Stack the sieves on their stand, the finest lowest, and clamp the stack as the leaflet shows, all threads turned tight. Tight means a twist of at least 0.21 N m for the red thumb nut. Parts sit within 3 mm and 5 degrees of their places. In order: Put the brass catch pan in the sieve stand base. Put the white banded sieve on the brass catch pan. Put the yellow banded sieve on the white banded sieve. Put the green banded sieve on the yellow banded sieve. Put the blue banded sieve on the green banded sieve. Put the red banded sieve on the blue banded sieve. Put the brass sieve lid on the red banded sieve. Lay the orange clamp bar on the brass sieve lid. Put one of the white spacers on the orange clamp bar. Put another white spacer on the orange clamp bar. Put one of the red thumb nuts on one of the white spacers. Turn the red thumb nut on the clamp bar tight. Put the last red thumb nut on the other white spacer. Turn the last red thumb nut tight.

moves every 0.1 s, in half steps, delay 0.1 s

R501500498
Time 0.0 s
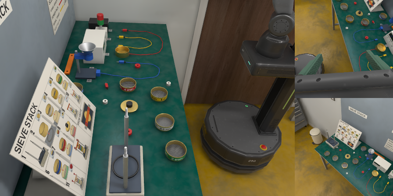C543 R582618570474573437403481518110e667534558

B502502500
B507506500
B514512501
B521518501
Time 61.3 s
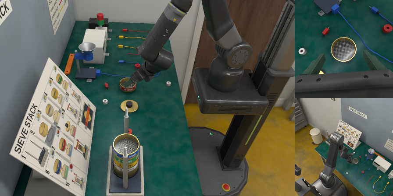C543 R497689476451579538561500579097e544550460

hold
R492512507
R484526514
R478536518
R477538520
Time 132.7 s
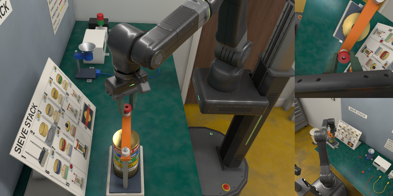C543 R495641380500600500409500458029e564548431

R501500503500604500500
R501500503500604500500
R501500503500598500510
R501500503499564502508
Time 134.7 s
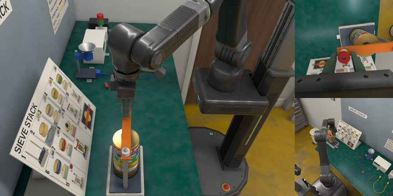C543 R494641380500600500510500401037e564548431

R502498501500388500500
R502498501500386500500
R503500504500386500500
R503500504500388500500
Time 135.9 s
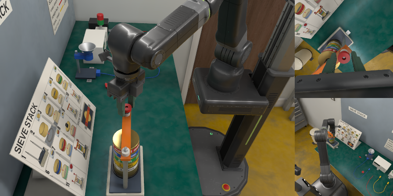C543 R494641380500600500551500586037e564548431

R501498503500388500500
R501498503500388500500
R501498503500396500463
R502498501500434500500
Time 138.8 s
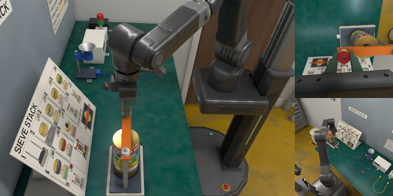C543 R495641380500600501486501401029e564548431

R501498503499612502500
R501498503500612500500
R501498503500612500500
R501498503499612502500
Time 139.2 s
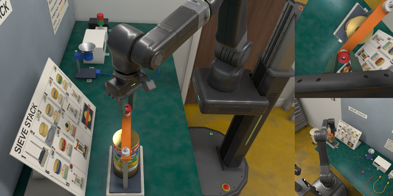C543 R495641380500600500418501443029e564548431

R501498503499612502500
R501498503500614500500
R501498503500614500500
R501498503500604500510
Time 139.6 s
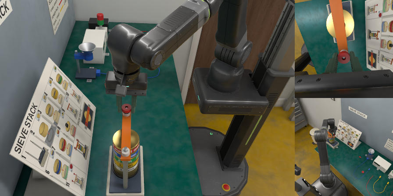C543 R494641380500600500401500513029e564548431

R501498503500566500508
R501498503499526502500
hold
R504498502500490500500
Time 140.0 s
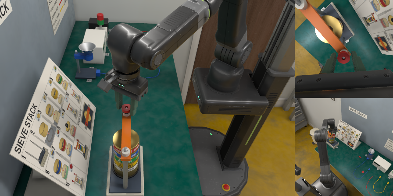C543 R494641380500600500414500551037e564548431

R504498502500452500500
R502500501500412500500
R501498503500392500500
R501498503500388500500
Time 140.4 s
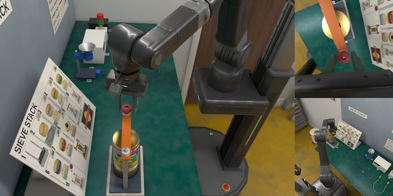C543 R494641380500600500400500510037e564548431

R503498504500388500500
R504498502500388500500
R502498501500388500500
R502498501500388500500
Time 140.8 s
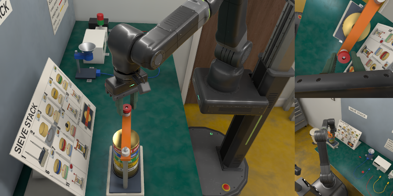C543 R495641380500600500433500425037e564548431

R501500503500388500500
R501498503500388500500
R501498503500388500500
R504498502500388500500
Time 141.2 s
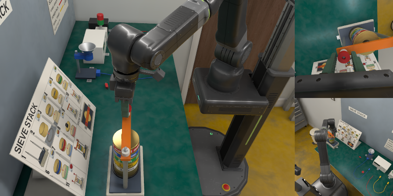C543 R494641380500600500500500400037e564548431

R504498502500388500500
R502498501500386500500
R501498503500386500500
R501498503500388500500
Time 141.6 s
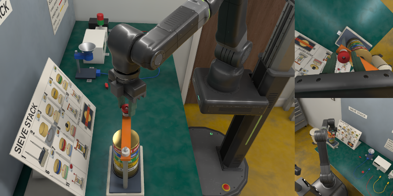C543 R494641380500600500575500433037e564548431

R501498503499388502500
R502498501499388502500
R504498502500388500500
R503498504500388500500
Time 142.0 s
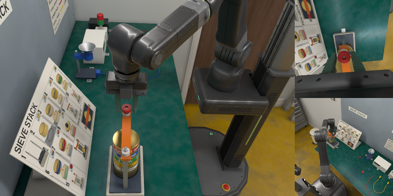C543 R495641380500600500598500521037e564548431

R501500503500388500500
R501498503500388500500
R502498501500388500500
R502498501499388502500
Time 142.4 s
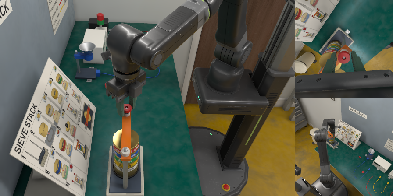C543 R494641380501600500559500581037e564548431

R503498504499388502500
R503498504500388500500
R501498503500388500500
R502498501500396500463
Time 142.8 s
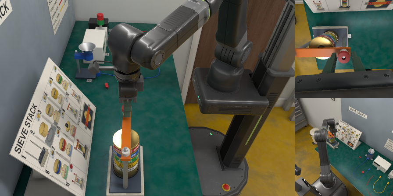C543 R494641380500600500470500595037e564548431

R502498501500434500500
R502498501500474500500
hold
hold
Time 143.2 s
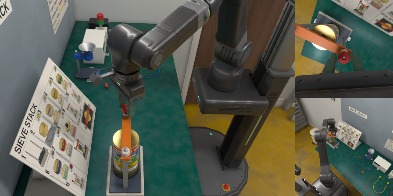C543 R494641380500600500443500582029e564548431

hold
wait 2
R503498504499546502500
R503498504499594502500
R503498504500612500500
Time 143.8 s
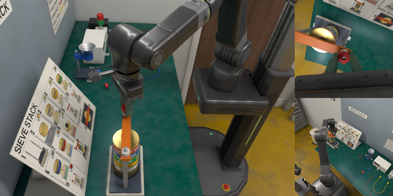C543 R494641380500600500463500593028e564548431

R504498502500612500500
R504498502500612500500
R504498502498612499500
R502498501498612499500
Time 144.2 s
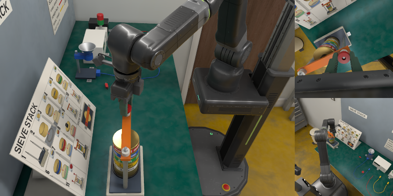C543 R494641380500600500553500585028e564548431

R502498501500612500500
R502498501500612500500
R502498501500614500500
R502498501500614500500
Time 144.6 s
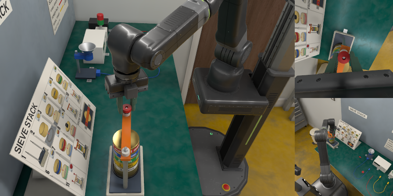C543 R494641380500600500596500528028e564548431

R502498501499612502500
R502498501499612502500
R502498501499612502500
R502498501500612500500
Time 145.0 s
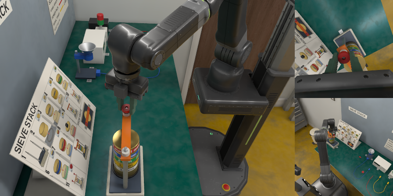C543 R495641380500600500585500447028e564548431

R502498501500612500500
R500498500499612502500
R499498502499612502500
R499498502500612500500
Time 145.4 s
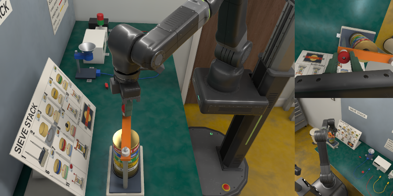C543 R495641380500600500518500402028e564548431

R501498503500614500500
R501498503500614500500
R501498503500612500500
R501498503500612500500
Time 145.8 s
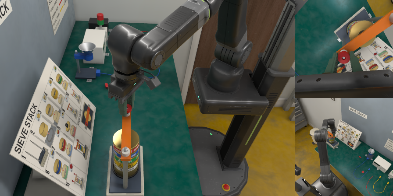C543 R495641380500600500439500421028e564548431

R501498503500612500500
R501498503500612500500
R501498503500612500500
R501498503500612500500
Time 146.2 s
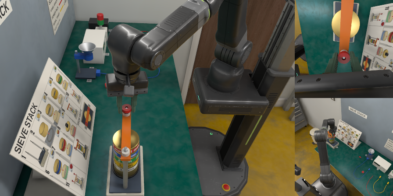C543 R495641380500600500400500492028e564548431

R501498503500606500510
R501498503500568500509
hold
R503498504500504500500
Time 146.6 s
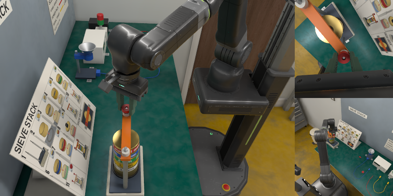C543 R494642380500600500414500551029e564548431

R503498504500492500500
R502498501500452500500
R502498501500412500500
R502500501500392500500
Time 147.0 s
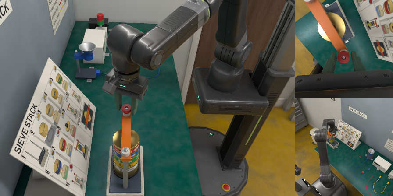C543 R494641380500600500404500529037e564548431

R503500504500388500500
R501498503500388500500
R502498501500388500500
R502498501500388500500
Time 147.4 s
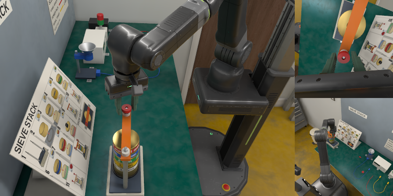C543 R494642380500600500414500450037e564548431

R503498504500388500500
R503498504500388500500
R501498503500388500500
R502498501500388500500
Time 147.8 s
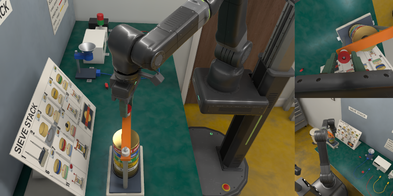C543 R494642380500600500490500401037e564548431

R502498501500388500500
R502498501500388500500
R501498503500388500500
R503498504500388500500
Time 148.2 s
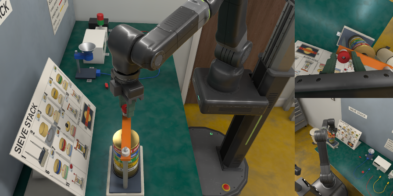C543 R494642379500600500559500419037e564548431

R503498504500388500500
R502498501500386500500
R502498501500386500500
R501498503500388500500
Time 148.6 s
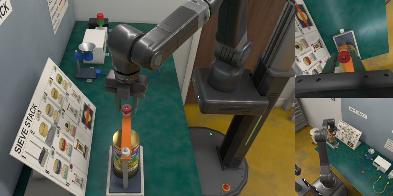C543 R494642380500600500600500500037e564548431

R501498503500388500500
R501498503499388502500
R504500502499388502500
R504498502500388500500
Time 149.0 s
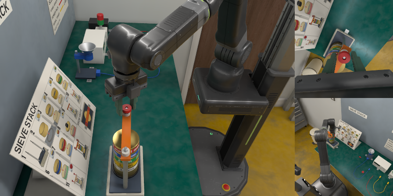C543 R494642380500600500575500567037e564548431

R502498501500388500500
R501498503500388500500
R503498504500388500500
R501498503500388500500
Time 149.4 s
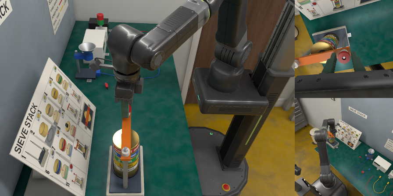C543 R495642380500600500501500600037e564548431

R501498503500396500463
R501498503500434500500
R502498501499474502500
hold
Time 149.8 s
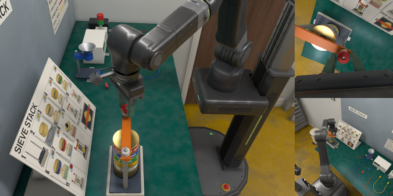C543 R494642380500600500444500583037e564548431

hold
hold
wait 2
R503498504500548500500
R503498504498594499500
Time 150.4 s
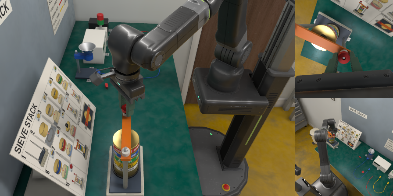C543 R494642380500600500446500584028e564548431

R504498502498610499500
R504498502500612500500
R504498502500612500500
R504498502500612500500
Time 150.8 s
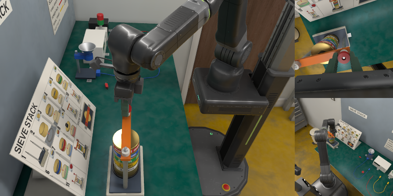C543 R494642380500600500525500597028e564548431

R502498501500612500500
R502498501500612500500
R502498501498612499500
R502498501498612499500
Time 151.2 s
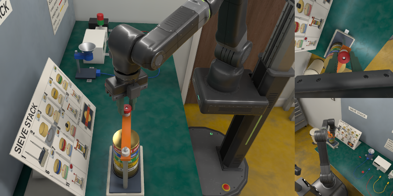C543 R494642380500600500588500547028e564548431

R502498501498612499500
R502498501500612500500
R502498501500614500500
R502498501498614499500
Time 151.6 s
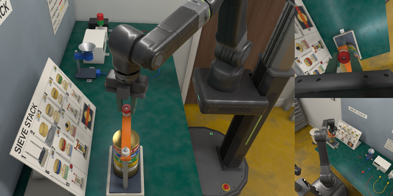C543 R495642380500600500594500466028e564548431

R502498501498612499500
R502498501498612499500
R502498501500612500500
R502498501500612500500
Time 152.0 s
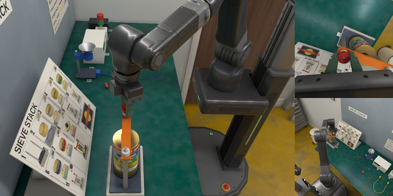C543 R495642380500600501528501404028e564548431

R501498503497612501500
R501498503499612502500
R501498503500612500500
R501498503500614500500
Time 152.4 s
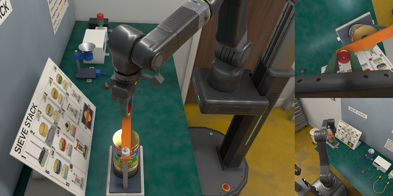C543 R495642380500600500457500410028e564548431

R501498503500614500500
R501498503500612500500
R501498503500612500500
R501498503500612500500
